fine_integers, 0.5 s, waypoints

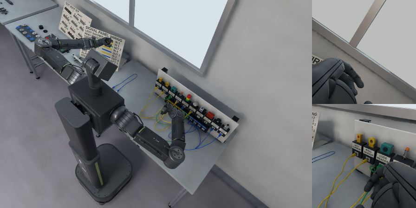R 413 -216 236, -21 55 -81, 94 35 0, 14, tips 14 21 91, 14 58 91, 5 37 62, -8 33 56, -18 33 50. L 506 399 390, 56 -79 -26, -82 -58 0, 14, tips 14 -21 91, 14 -58 91, 5 -37 62, -8 -33 56, -18 -33 50. Base. Camera -331 -617 1390, 52 32 -79, 66 -74 13
41348,-21612,23597,-14676,-21273,-4786,1390,1423,2102,9051,1445,5814,9140,488,3690,6241,-821,3333,5590,-1815,3265,4970,50630,39870,38970,18888,-9819,14474,1414,1386,-2084,9083,1411,-5819,9136,472,-3697,6243,-806,-3349,5565,-1791,-3258,5000,0,0,0

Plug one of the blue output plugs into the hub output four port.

41310,-21536,23633,-14678,-21318,-4732,1438,1426,2093,9052,1443,5859,9135,485,3690,6233,-826,3384,5542,-1736,3238,4929,50613,39981,38937,18953,-9779,14418,1494,1388,-2078,9085,1366,-5980,9123,470,-3701,6239,-809,-3342,5565,-1754,-3268,4941,-426,1835,1558
